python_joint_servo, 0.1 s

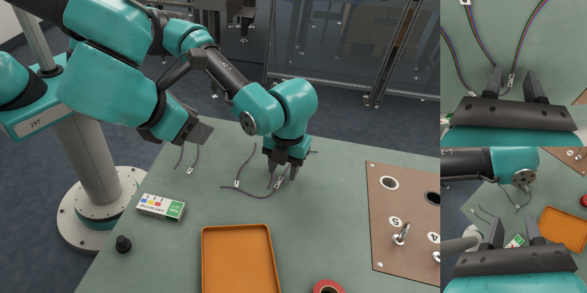R joints -11 49 61 26 58 102, 781 -64 1053, 17 69 -70, 97 -24 -1, 40. L joints -11 82 24 -22 76 -65, 875 126 848, 7 1 -100, 98 17 7, 41. Camera 1084 -345 1400, -47 54 -70, 76 65 -1
right.servo_j([-0.190, 0.852, 1.066, 0.449, 1.009, 1.775])
right.gripper.move(0.040)
left.servo_j([-0.183, 1.424, 0.410, -0.379, 1.318, -1.136])
left.gripper.move(0.041)

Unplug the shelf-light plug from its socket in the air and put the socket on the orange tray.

left.servo_j([-0.184, 1.419, 0.434, -0.390, 1.300, -1.118])
left.gripper.move(0.016)
